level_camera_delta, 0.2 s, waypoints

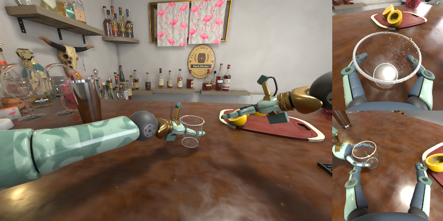R 182 124 324, -54 48 69, 79 0 61, 83, tips 0 -50 96, 0 49 97. L 81 187 354, 77 32 55, 58 0 -81, 63, tips 0 37 96, 0 -37 97. Camera 237, 0 35 94, 100 0 0

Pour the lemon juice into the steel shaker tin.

R500500500 L500502500500500500520t500515500i500486500
